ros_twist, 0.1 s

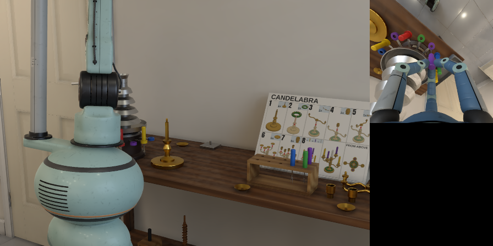R 254 237 216, 0 0 -100, -14 99 0, 10, tips 0 -12 146, 12 7 146, -10 7 145. Base. Camera -1218 -1047 626, 83 50 -24, 52 -85 0

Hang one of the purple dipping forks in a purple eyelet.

twist: {linear: {x: -0.010, y: -0.003, z: -0.040}, angular: {x: 0.00, y: 0.00, z: 0.00}}
gripper: {position: 0.000}
thumb: {thumb_x: 0.000, thumb_y: 0.000, thumb_z: 0.000}
index: {index_x: 0.000, index_y: 0.000, index_z: 0.000}
middle: {middle_x: 0.000, middle_y: 0.000, middle_z: 0.000}
cmd_vel: {linear: {x: 0.000, y: 0.000}, angular: {z: 0.00}}
